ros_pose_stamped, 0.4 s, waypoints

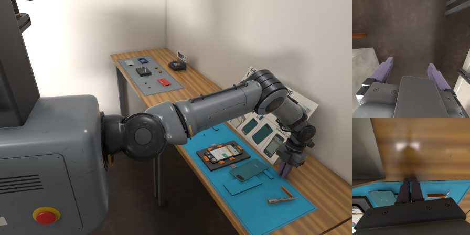R 211 -802 834, -6 13 -99, -91 -42 0, 9. L 463 -22 782, 0 0 -100, 0 -100 0, 94. Base. Camera -428 -226 1572, 82 -17 -55, -19 -98 3
right_pose: {position: {x: 0.2106, y: -0.8023, z: 0.8344}, orientation: {x: -0.841, y: 0.536, z: 0.060, w: 0.039}}
right_gripper: {position: 0.0093}
left_pose: {position: {x: 0.4631, y: -0.0222, z: 0.7815}, orientation: {x: 1.000, y: 0.000, z: 0.000, w: 0.000}}
left_gripper: {position: 0.0940}
base: {forward: 0.0000, left: 0.0000, turn_left: 0.000}

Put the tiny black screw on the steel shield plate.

right_pose: {position: {x: 0.2106, y: -0.8022, z: 0.8345}, orientation: {x: -0.841, y: 0.537, z: 0.059, w: 0.036}}
right_gripper: {position: 0.0123}
base: {forward: 0.0002, left: 0.0000, turn_left: 0.000}
